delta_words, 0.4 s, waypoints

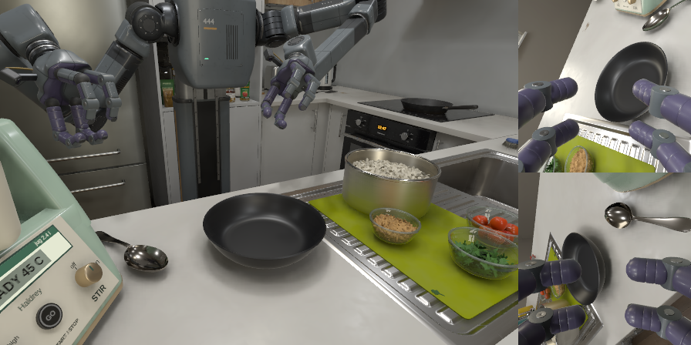R -288 156 547, 63 63 -45, -58 77 27, 35, tips 22 -27 156, 22 27 156, -22 27 156, -22 -27 156. L 61 129 681, -20 42 -89, -55 70 45, 49, tips 22 34 176, 22 -34 176, -22 -34 176, -22 34 176. Camera 1244, 1 39 92, 100 -3 0

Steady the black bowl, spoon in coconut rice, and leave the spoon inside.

R right 7 down 24 near 13 tipaway 20 cw 17 tipright 4 open 1t500501500i500500500m500500500r500500500 L left 34 down 30 near 16 tipaway 3 ccw 3 tipright 10 open 1i500500500m500500500r500500500
